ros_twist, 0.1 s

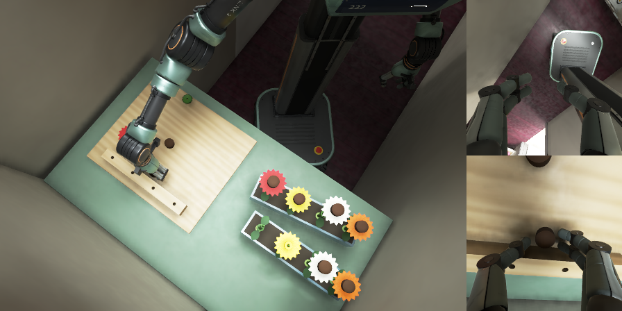R 376 -627 35, 5 0 -100, 45 89 2, 42, tips 0 -30 145, 12 29 147, -12 29 147. L 55 254 12, 0 3 -100, 1 -100 -3, 39, tips 0 29 145, 12 -28 147, -12 -28 147. Base. Camera 626 -365 1168, -25 1 -97, 2 100 1

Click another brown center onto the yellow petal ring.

right_twist: {linear: {x: -0.005, y: 0.008, z: -0.009}, angular: {x: 0.00, y: 0.00, z: 0.00}}
right_gripper: {position: 0.033}
right_thumb: {thumb_x: 0.000, thumb_y: 0.012, thumb_z: 0.000}
right_index: {index_x: 0.000, index_y: -0.012, index_z: 0.000}
right_middle: {middle_x: 0.000, middle_y: -0.012, middle_z: 0.000}
left_twist: {linear: {x: 0.000, y: 0.000, z: 0.000}, angular: {x: 0.00, y: 0.00, z: 0.00}}
left_gripper: {position: 0.040}
left_thumb: {thumb_x: 0.000, thumb_y: 0.000, thumb_z: 0.000}
left_index: {index_x: 0.000, index_y: 0.000, index_z: 0.000}
left_middle: {middle_x: 0.000, middle_y: 0.000, middle_z: 0.000}
cmd_vel: {linear: {x: 0.000, y: 0.000}, angular: {z: 0.00}}
